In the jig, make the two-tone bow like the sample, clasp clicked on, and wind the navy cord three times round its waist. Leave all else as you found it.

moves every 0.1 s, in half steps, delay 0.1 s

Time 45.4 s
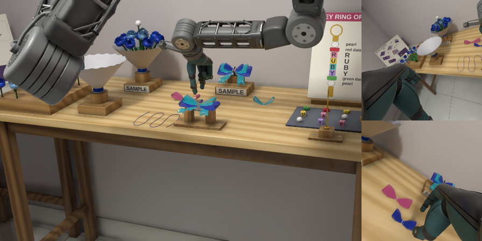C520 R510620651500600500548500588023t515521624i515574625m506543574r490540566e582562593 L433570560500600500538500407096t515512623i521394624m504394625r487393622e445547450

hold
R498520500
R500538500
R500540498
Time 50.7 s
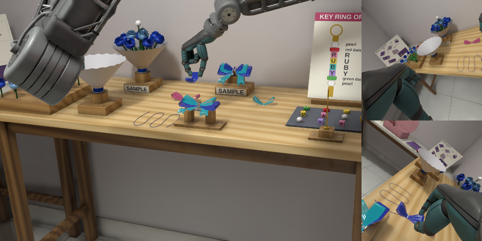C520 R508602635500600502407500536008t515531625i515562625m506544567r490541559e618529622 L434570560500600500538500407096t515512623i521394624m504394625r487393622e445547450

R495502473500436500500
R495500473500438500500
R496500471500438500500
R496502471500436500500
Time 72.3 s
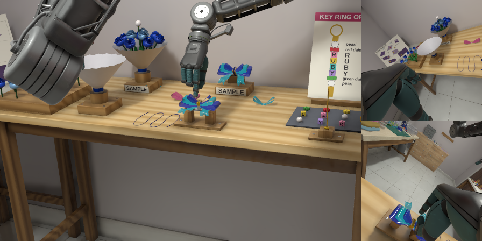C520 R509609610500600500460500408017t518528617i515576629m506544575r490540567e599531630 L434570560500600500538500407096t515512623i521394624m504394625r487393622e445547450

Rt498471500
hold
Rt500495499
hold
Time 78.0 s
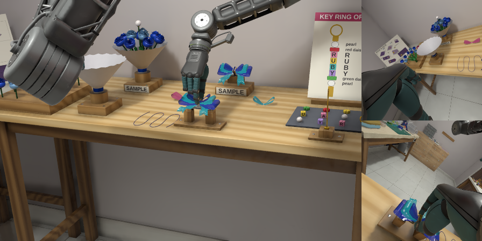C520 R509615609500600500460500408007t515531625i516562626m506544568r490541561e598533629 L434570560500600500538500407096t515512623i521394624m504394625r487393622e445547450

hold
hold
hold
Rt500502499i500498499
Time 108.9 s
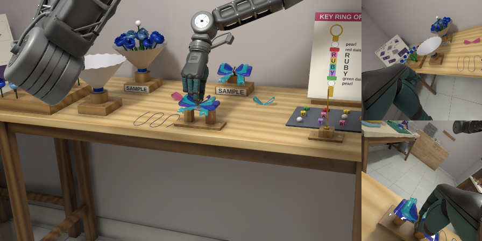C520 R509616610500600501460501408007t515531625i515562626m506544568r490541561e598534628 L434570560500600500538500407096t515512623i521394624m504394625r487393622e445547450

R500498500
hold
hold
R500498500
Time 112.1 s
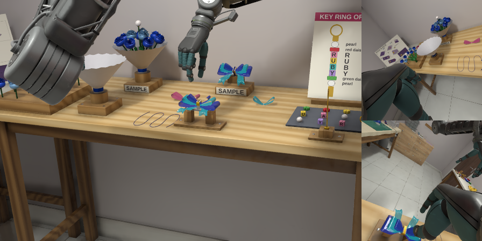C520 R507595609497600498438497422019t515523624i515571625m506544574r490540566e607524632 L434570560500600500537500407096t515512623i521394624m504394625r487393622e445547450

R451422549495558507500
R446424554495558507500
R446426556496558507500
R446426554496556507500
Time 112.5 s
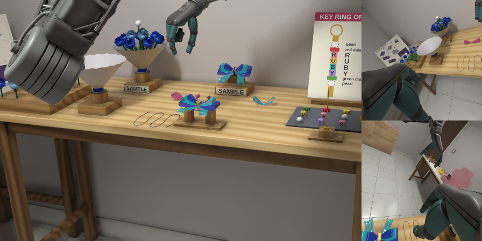C520 R497578619491600497411491455019t515523624i515571625m506544574r490540566e610518633 L434570560500600500538500407096t515512623i521394624m504394625r487393622e445547450

R451430551496552507500
R469456533497534505500
hold
hold
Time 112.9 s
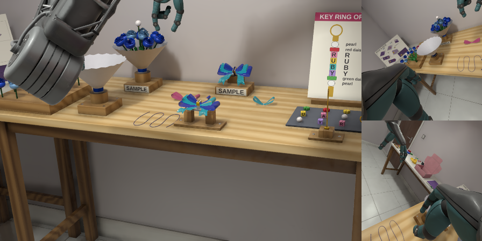C520 R488565629486599499402486487019t515523624i515571625m506544574r490540566e607517635 L434570560500600500538500407096t515512623i521394624m504394625r487393622e445547450

hold
R500500500 B499501499
B497507491
B493519475
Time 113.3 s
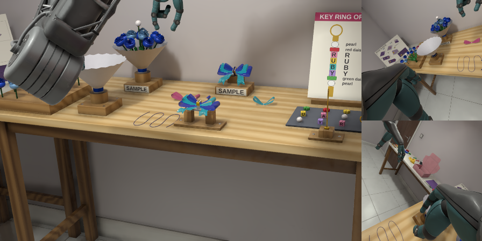C520 R488564629486599499402486489019t515523624i515571625m506544574r490540566e608517634 L434570560500600500537500407096t515512623i521394624m504394625r487393622e445547450

B488532458
B484543444
B479549436
B475549433
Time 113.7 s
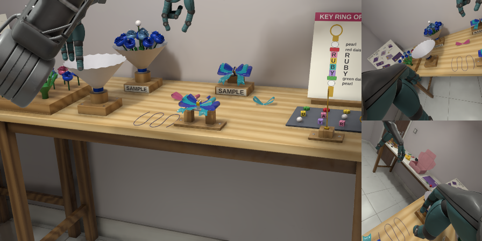C520 R497564621486599501401486502019t515523624i515571625m506544574r490540566e615517615 L435570560500600500525500403096t515512623i521394624m504394625r487393622e433547449

B475546436
B477539444
B481528458
B488515475
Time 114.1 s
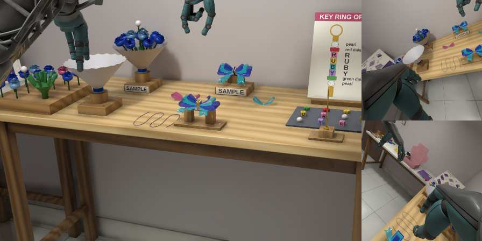C520 R511564606486599503403486520019t515523624i515571625m506544574r490540566e626517577 L438570557500600500507500400096t515512623i521394624m504394625r487393622e416547449

hold
hold
hold
hold
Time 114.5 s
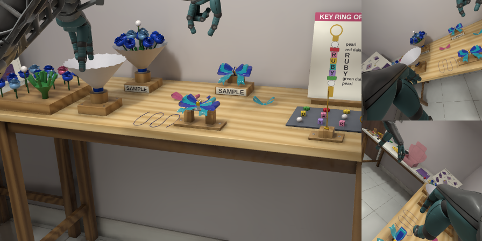C520 R514564604486599504404486523019t515523624i515571625m506544574r490540566e629517568 L440570557500600500504500400096t515512623i521394624m504394625r487393622e413547449

hold
hold
hold
R500508500e500506500 L500508500e500508500
R500522500e500522500 L500522500e500522500
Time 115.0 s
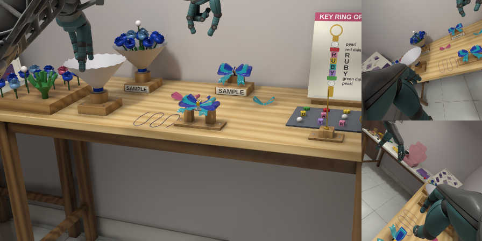C520 R514564604486599504404486523019t515523624i515571625m506544574r490540566e629517569 L440570557500600500504500400096t515512623i521394624m504394625r487393622e413547449

R500536500e500538500 L500538500e500536500
R500548498e500544498 L500548500e500544498
R500554500e500546498 L500552500e503544496
R500548500e500544500 L500548500e502542498
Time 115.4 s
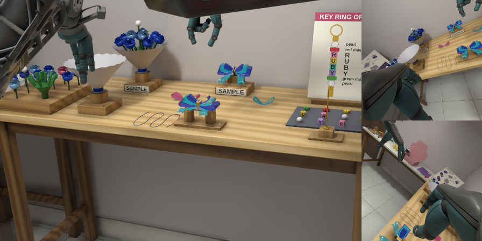C520 R514573604486599504404486523019t515523624i515571625m506544574r490540566e629524568 L440579557500600500504500400096t515512623i521394624m504394625r487393622e413553449

R500540500e500542500 L500540500e500542500
R500540500e500542500 L500540500e500542500
R500538500e500540500 L500536500e498540502
R500526500e502534502 L500526500e497536504
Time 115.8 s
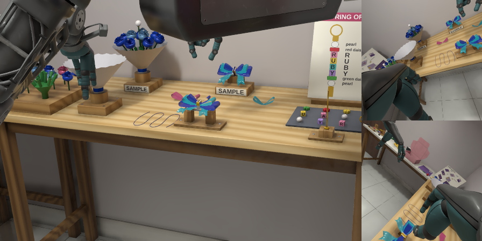C520 R514583604486599504404486523019t515523624i515571625m506544574r490540566e628533568 L440588557500600500504500400096t515512623i521394624m504394625r487393622e413563449

hold
hold
hold
hold
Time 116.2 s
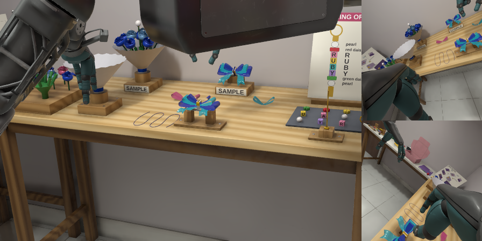C520 R514584604486599504404486523019t515523624i515571625m506544574r490540566e629537568 L440590557500600500504500400096t515512623i521394624m504394625r487393622e413567449

hold
Lt502499500i500499499
Lt527482502i501494497m500494499r500498500
Lt554452492i503477488m500480496r499489496
Lt557424473i504470481m500466488r497475488
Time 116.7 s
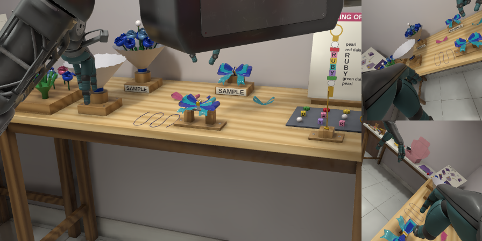C520 R514585604486599504404486523019t515523624i515571625m506544574r490540566e629537568 L440590557500600500504500400096t522509624i521393623m504393625r487393622e413567449

Lt526411455i504473480m500466484r496471483
Lt490427458m500478486
Lt477457475m501490491r498490491
Li501496495m501493492r499494493
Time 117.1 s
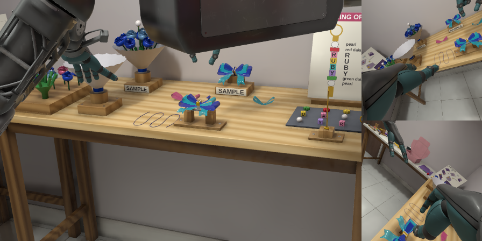C520 R514585604486599504404486523019t515523624i515571625m506544574r490540566e629537568 L440590557500600500504500400042t575415585i526361602m504354610r484363606e413567449

Lt491495498i501497496m500494494r499494493
Lt507509505m500512510r502511509
Lt503509506m499517515r503517513
Lt505511507m499518514r503517513
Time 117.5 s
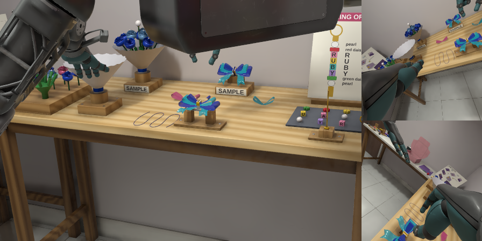C520 R514585604486599504404486523019t515523624i515571625m506544574r490540566e629537568 L440590557500600500504500400030t557398577i527357597m504349605r483359601e413567449

Lt509512503m499519511r501519511
Lt504508497m499520510r498519509
Lt498504494m498521509r495520508
Lt490501495m499521506r497521506
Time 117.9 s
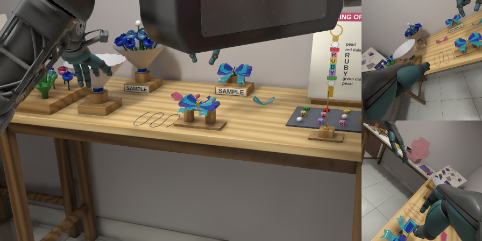C520 R514585604486599504404486523019t515523624i515571625m506544574r490540566e629537568 L440590557500600500504500400031t566412582i527357597m503376624r485385619e413567449

Lt486501498m501521505r499521504
Lt489502501m502522503r502520502
Lt492502502m502522501r503520500
Lt496501502m501521499r503520499
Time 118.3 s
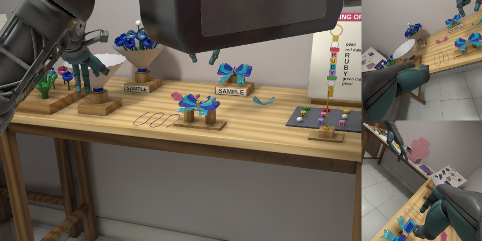C520 R514585604486599504404486523019t515523624i515571625m506544574r490540566e629537568 L440590557500600500504500400019t552414578i527357597m503403631r483411625e413567449

Lt497501502m501521497r503520497
Lt498500502m500521496r502519495
R500508500t500504500i500495500 L513506507498502498500t498501502m500520494r502518494
R502530500 L547522522494504489500m500519492r502518492
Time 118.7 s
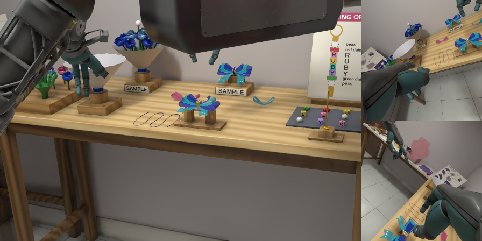C520 R514585604486599504404486523019t515523624i515571625m506544574r490540566e629537568 L440590557500600500504500400007t547415580i527357597m505430629r486436622e413567449

R506550501 L576536538491508482500t498501501m500518491r503517491
R508558502t501506499i501492498 L589542544489510482500t499500501m501517490r503516490
R506550501498500500500t500501500i500499500 L587542544489508482500t499500501m501516488r502514488
R502526500t501506499i501493498m500500499r500500499 L585542542490508480500m501515487r502513487
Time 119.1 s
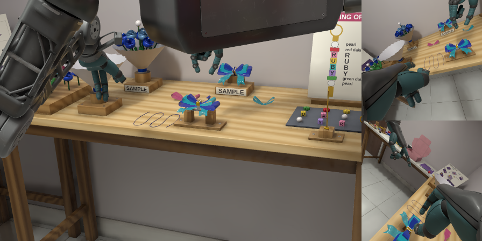C520 R514594604487599504404486523012t515528624i515565625m506544574r490540566e628540567 L454597563510599494499494400000t545416582i527357597m504454618r489458611e420573459

Rt499499501i499503501m500500501r499500500 L583542543492508480500m502513486r502512487
Rt500499501r500500501 L576544546493508484500t501500499m500510487r501510486
R500500500m500500501r500500501 L563548549494506489500t499501500m500506489r501507488
L546552554497502493500t492502504m499503491r500504490
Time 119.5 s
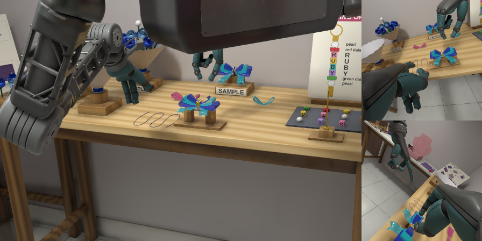C520 R515597604487599503404486523009t515530624i515564625m506544575r490540566e628541567 L472606572523596486491488401000t545415583i527357597m506471601r492474595e430577471

L533554558t487501505m499501493r500501492
R500500500 L529556559t487500504m500500494r500500494
L529556559m500499494r500499494e518490553
L527556558m500499494r500499494e513484556
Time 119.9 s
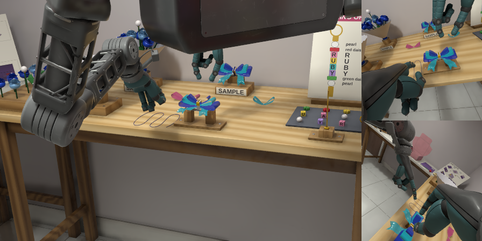C520 R515597604487599503404486523011t515529625i515565626m507544575r490540566e628541567 L480618584526595484490486402000t534417587i527357597m505474591r492477583e438578482

L519548549t499500500m500499494r500498495
L513526527m500499494r500498495
Lm500498494r500498495
Lm500498495r500498495
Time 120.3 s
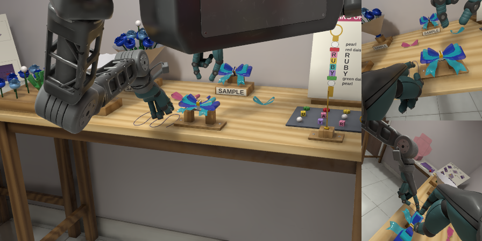C520 R515597604487599503404486523011t515529625i515565626m507544575r490540566e628541567 L485627594526595484490486401000t530416587i527357597m505473583r492475576e442576492

Lm500498495r499497495
Lm500497495r499497495
Lm500497495r499497495
R500500502 Lm500497495r500497495
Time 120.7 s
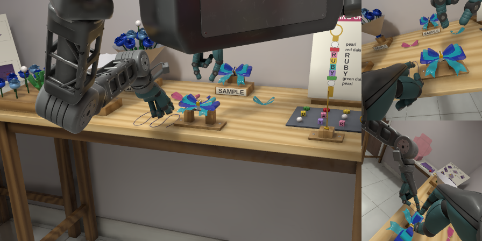C520 R515597604487599503404486523011t515529625i515565626m507544575r490540566e628541567 L485627594525595484490487401000t530416587i527357597m505470576r491472569e442576491

Lm500497495r500497496
Lm500497496r500496496
Lm500496496r499496496
Lm500496496r499496497
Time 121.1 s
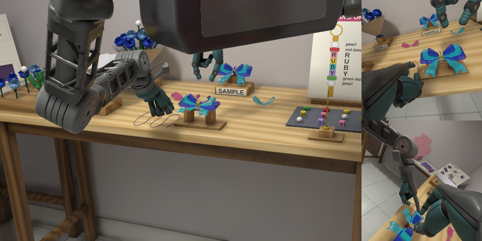C520 R515597605487599503404486523011t515529625i515565626m507544575r490540566e628541567 L485627594525595485490487401000t530416587i527357597m505466569r491468563e442576491

L500502500m500496496r499496497
L508518510m500497497
L518538524r500499499
L518540524
